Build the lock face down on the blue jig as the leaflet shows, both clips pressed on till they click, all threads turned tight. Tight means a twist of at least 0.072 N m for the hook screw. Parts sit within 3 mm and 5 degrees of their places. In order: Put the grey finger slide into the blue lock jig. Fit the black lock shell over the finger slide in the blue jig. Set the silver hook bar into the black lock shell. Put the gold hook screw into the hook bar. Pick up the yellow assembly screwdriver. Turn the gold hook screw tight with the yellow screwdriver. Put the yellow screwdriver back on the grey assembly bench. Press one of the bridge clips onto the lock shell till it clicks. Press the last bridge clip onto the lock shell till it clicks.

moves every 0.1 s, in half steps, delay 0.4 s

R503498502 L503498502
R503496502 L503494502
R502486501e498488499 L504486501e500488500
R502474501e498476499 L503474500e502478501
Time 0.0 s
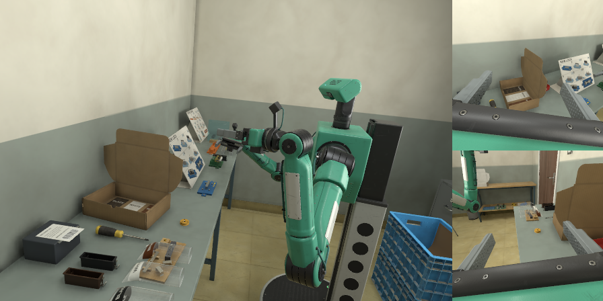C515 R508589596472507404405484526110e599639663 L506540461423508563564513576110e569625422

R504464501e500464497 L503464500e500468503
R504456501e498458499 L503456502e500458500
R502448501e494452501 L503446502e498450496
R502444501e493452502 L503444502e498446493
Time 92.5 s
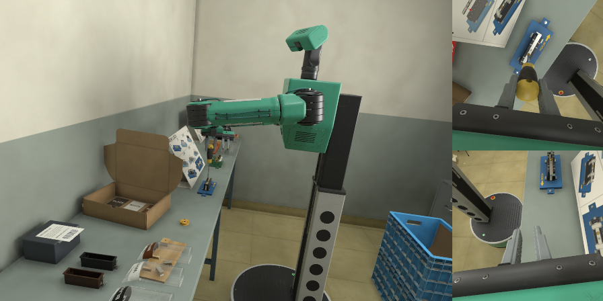C515 R508612677505567426400500494019e598559719 L488596601500600501595500531031e479535508

L503498500500382500500
L504498501502384501500
L502498501502382501500
L502498501500390500500
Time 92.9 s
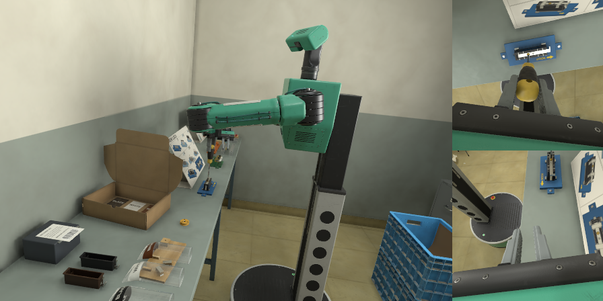C515 R508612677505567426400500494019e598559719 L489596601500600499526501597031e480539509

L503504500500432500500
L502506497500484500500
L502504497500546500500
L501502496500594500500
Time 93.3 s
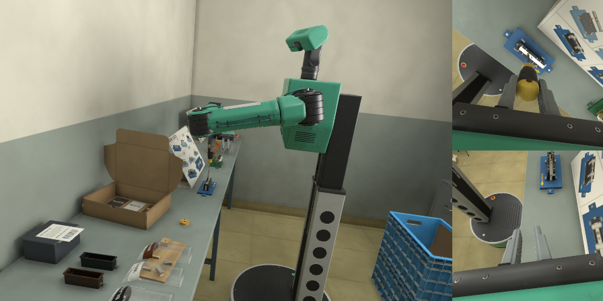C515 R508612677505567426400500494019e598559719 L489596602500600499445501583031e481544509

L502502494500614500500
L502502494500618500500
L501502496500620500500
L499502494500620500500
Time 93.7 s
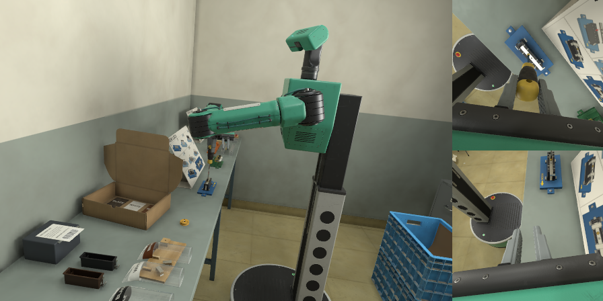C515 R509612677505567426400500494019e598559719 L489597602500600499457501590031e481544510

L498502496500620500500
L498502496500620500500
L498502496500620500500
L498502496500620500500
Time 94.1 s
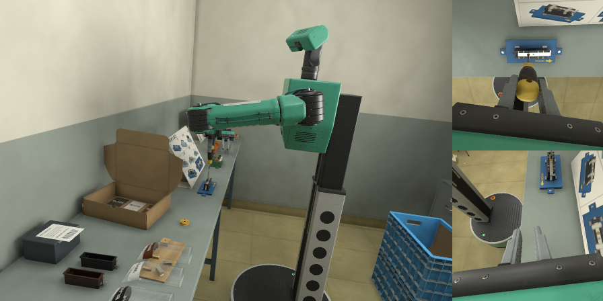C515 R509612677505567426400500494019e598559719 L489597601500600499542501591031e480539509

L498502499500618500500
L498502499500618500500
L498502499500620500500
L500502500500620500500
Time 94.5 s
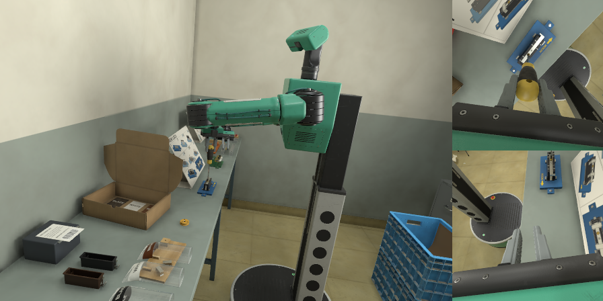C515 R508612677505567426400500494019e598559719 L488597601500600500597500525031e479535508

L500502500502620501500
L500500500500620500500
L502500501500620500500
L503500500500618500500
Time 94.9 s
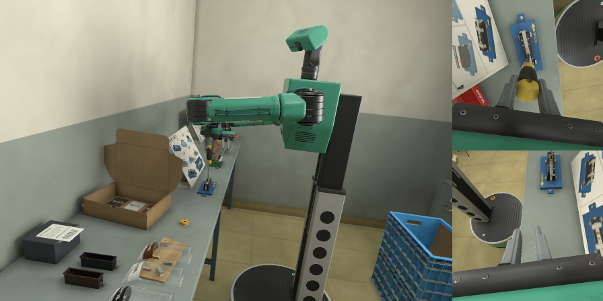C515 R508612677505567426400500494019e598559719 L488597601501600501580500440031e479531508

L503500500500620500500
L503500500500620500500
L504500501500620500500
L506500499500610500500
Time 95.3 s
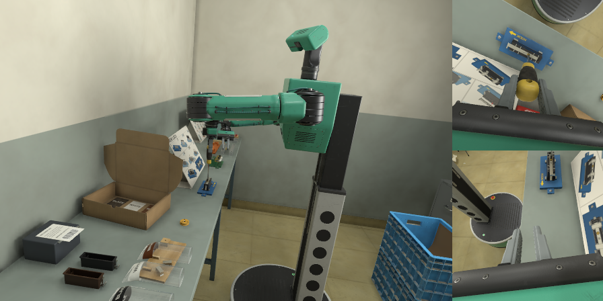C515 R508612677505567426400500494019e598559719 L488597602502600501504500400031e478529509

L504500498500570500500
L502500497500526500500
hold
hold
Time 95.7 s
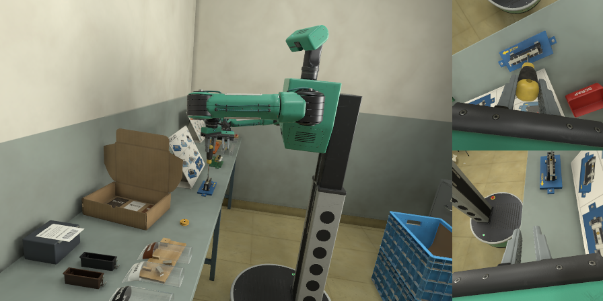C515 R508612677505567426400500494019e598559719 L488597602502600500426501433031e478527510

L500494497502490501500
L500490497502476501500
L501490496501440498500
L501496496501404498500
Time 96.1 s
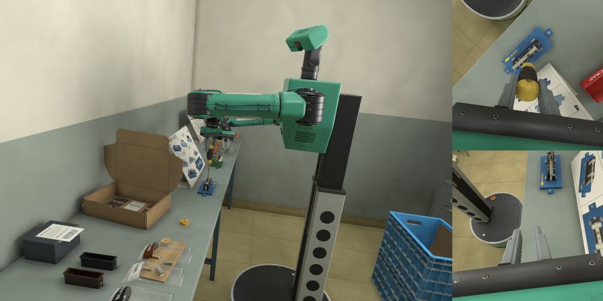C515 R508612677505567426400500494019e598559719 L488597602502600499413501450031e478526511

L501498496502388501500
L501498496502384501500
L502498494501382498500
L502498494501382498500
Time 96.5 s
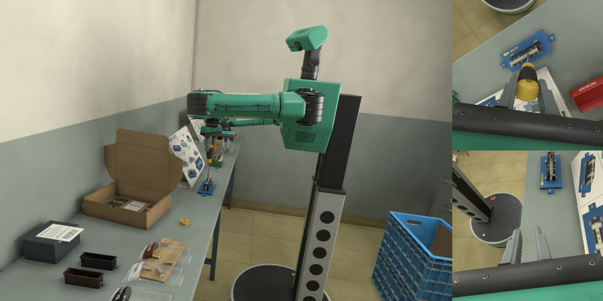C515 R508612677505567426400500494019e598559719 L488596602502600501442502419031e478527510

L502498494502382501500
L504498495502384501500e501508498
L504498495501384498500
L504498495501382498500
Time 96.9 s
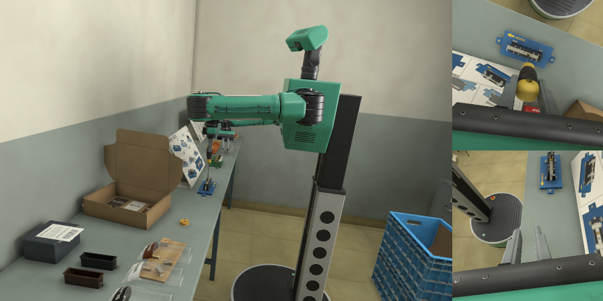C515 R508612677505567426400500494019e598559719 L488596602502600502514501401031e478528508

L505498496500382500500
L504498498502382501500
L504498498502382501500
L505498496500382500500e502514504
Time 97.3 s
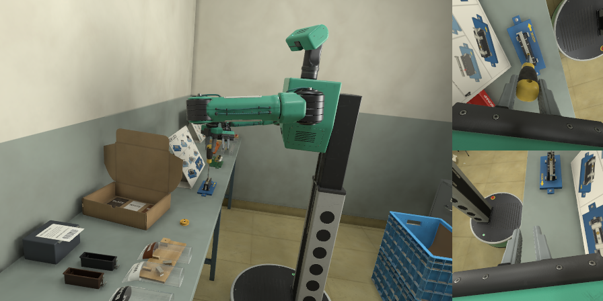C515 R508612678505567426400500494019e598559719 L488596601500600502585501447031e478530507

L506498499500382500500
L504498501500382500500
L504498501502382501500
L504498498502382501500
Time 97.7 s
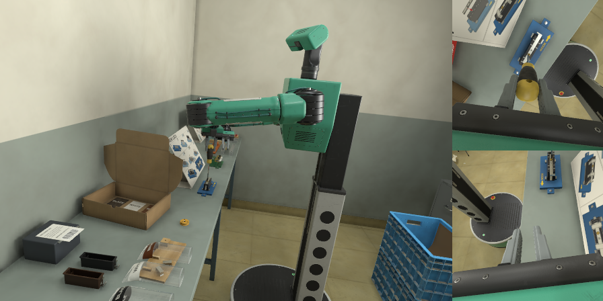C515 R508612677505567426400500494019e598559719 L488596601499600501595501531031e479534507

L504498498501384498500
L502498501501384498500
L502500501500382500500
L502498501500390500500e504516508
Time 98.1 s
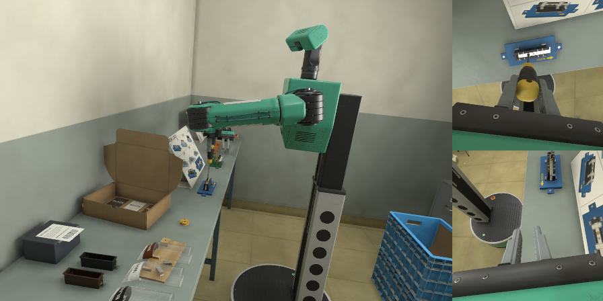C515 R508612678505567426400500494019e598559719 L489596601499600499537501593031e480537509

L503502500500430500500
L502504497500484500500
L502504497500546500500
L504502495500594500500
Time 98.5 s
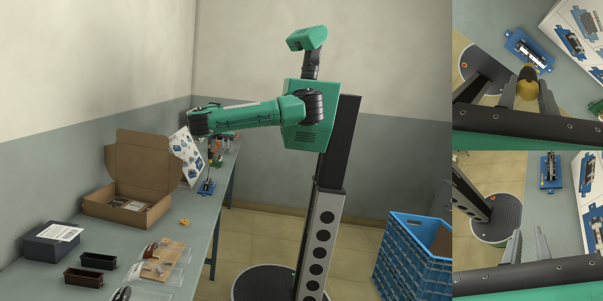C515 R508612677505567426400500494019e598559719 L489596602500600499452501588031e481542509

L502502494500616500500
L502502494500620500500
L501502496500618500500
L501502496499618502500
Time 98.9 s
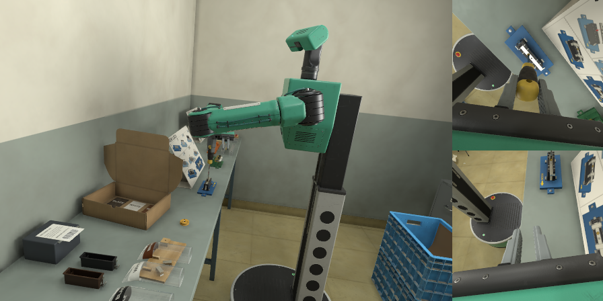C515 R508612677505567426400500494019e598559719 L489597602500600499456502590031e481543509

L499502494500620500500
L499502494500620500500
L498502496500620500500
L498502496500620500500
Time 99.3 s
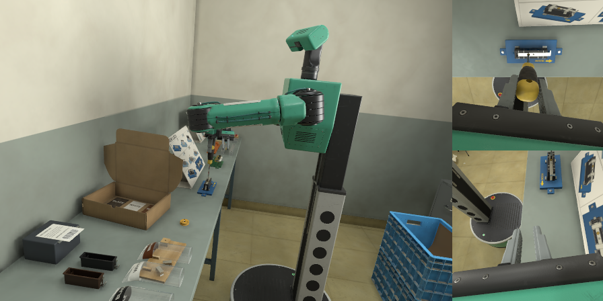C515 R508612677505567426400500494019e598559719 L489597601499600499542501591031e480538509

L497502498500618500500
L498502499500620500500
L498502499500620500500
L498502499502618501500
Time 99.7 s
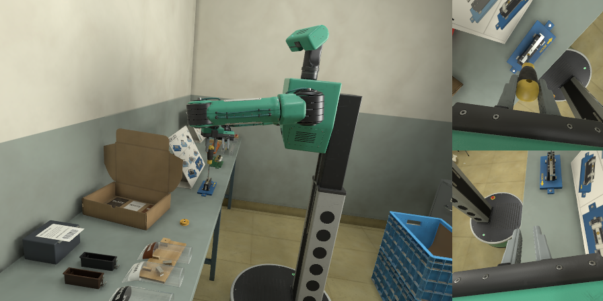C515 R508612677505567426400500494019e598559719 L489597601499600501597501525031e479534508

L500502500502618501500
L500500500500620500500
L502500501499620502500
L502502501499620502500
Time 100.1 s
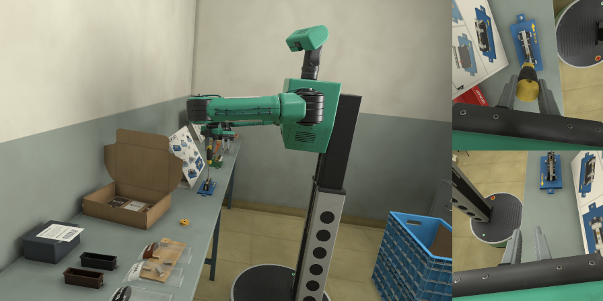C515 R508612677505567426400500494019e598559719 L488597601500600502580501441031e478531508

L502500501500620500500
L503500500500620500500
L503500500500618500500
L503500500500610500500
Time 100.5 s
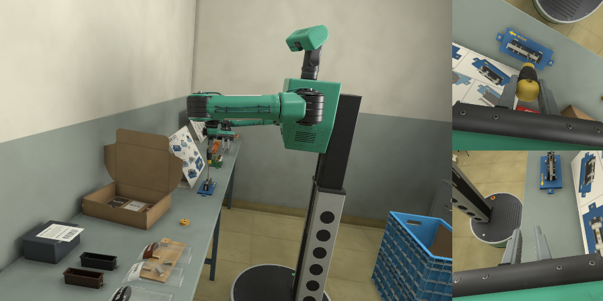C515 R508612677505567426400500494019e598559719 L488597602502600501504501400031e478528509

L503500500500570500500
L502500497502526501500
hold
hold
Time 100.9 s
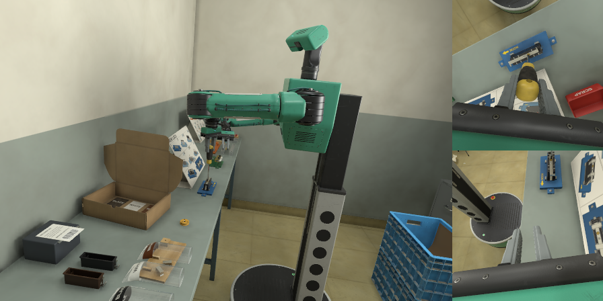C515 R508612677505567426400500494019e598559719 L488597602503600500426502433031e478526510

L498494499500492500500
L498490499501478498500
L498490496501440498500
L499496494501402498500
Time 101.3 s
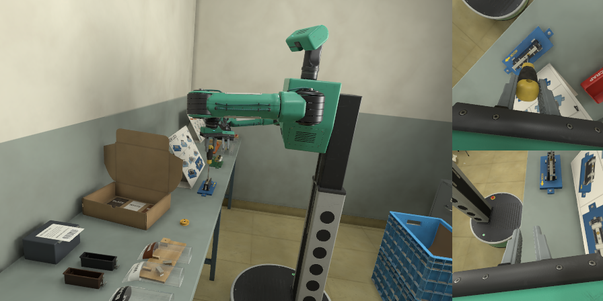C515 R509612677505567426400500494019e598559719 L488597602502600500413502450031e478526510

L500498493501386498500
L500498493501384498500e500506493
L500498493501384498500
L502498494501382498500
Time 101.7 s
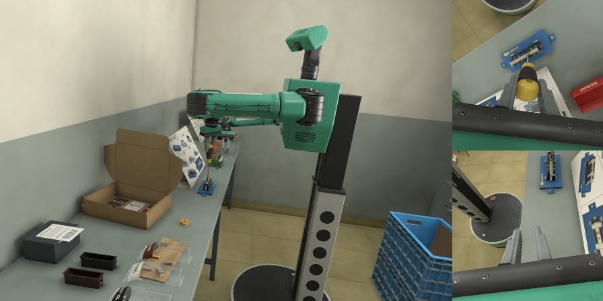C515 R508612678505567426400500494019e598559719 L487596602503600501433503426031e478526509

L505498494500382497500
L505498494500382497500
L505498494500382500500
L505498496500382500500
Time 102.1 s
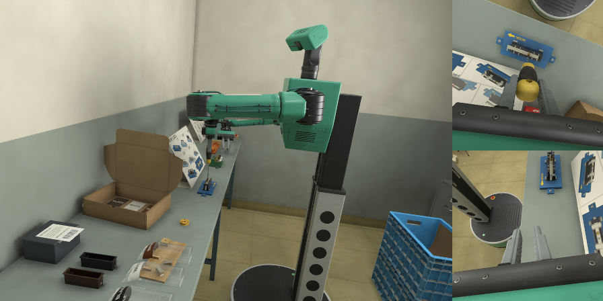C515 R508612677505567426400500494019e598559719 L487597601503600503513503401031e478527507

L505498496501382498500e500506503
L507498498501382498500
L507498498500382500500
L507498498500384500500
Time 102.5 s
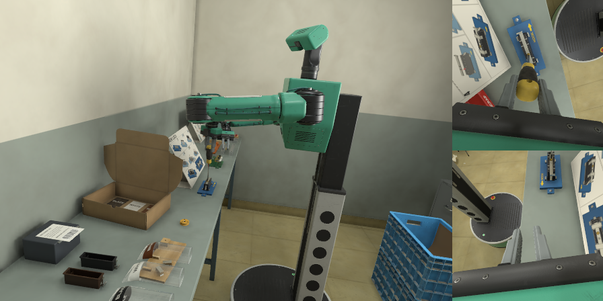C515 R508612677505567426400500494019e598559719 L488596600501600503585501447031e478530506

L506498499501384498500
L504498501501384498500
L504498501500382500500
L504498501500382500500
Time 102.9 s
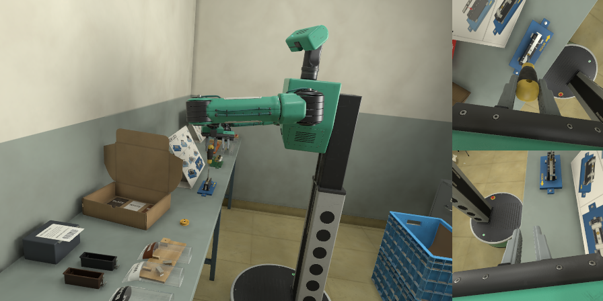C515 R508612677505567426400500494019e598559719 L489596600499600502595500532031e478531506

L503498502501382498500
L503498502501384498500
L502498501501382498500
L499498502500390500500
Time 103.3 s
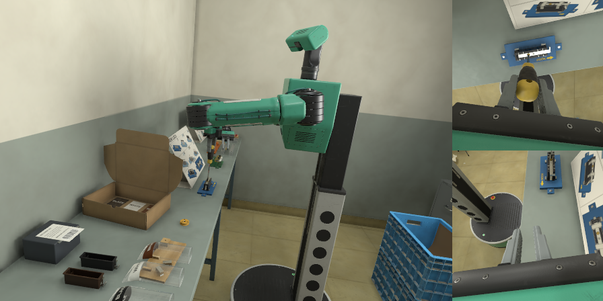C515 R508612677505567426400500494019e598559719 L489597601498600500537500593031e479535508

L500504500498430499500
L501506498500484500500
L505504496500546500500
L505502494502594501500
